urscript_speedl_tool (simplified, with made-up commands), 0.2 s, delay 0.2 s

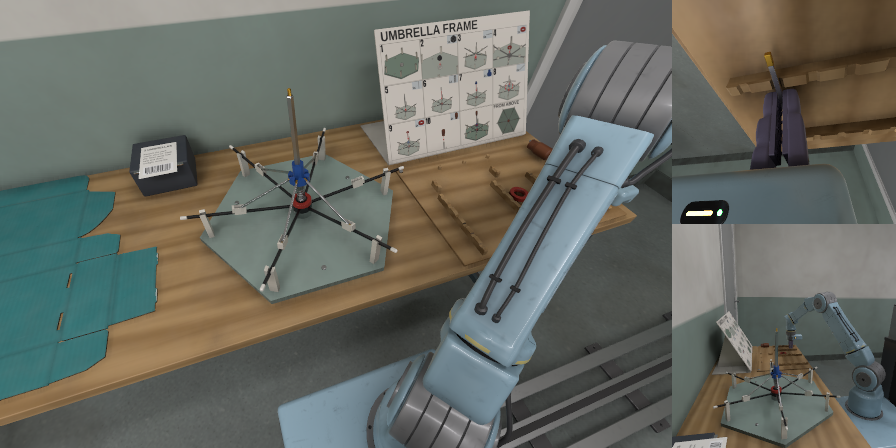R 514 489 504, 0 100 -1, -33 1 94, 3. Base. Camera 1267, 0 75 66, 100 0 0

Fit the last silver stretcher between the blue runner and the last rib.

speedl(in_tool([0.111, 0.051, -0.085, -0.03, -0.13, -0.77]), a=5)
rq_move(255)
set_base([0.000, 0.000, 0.00])
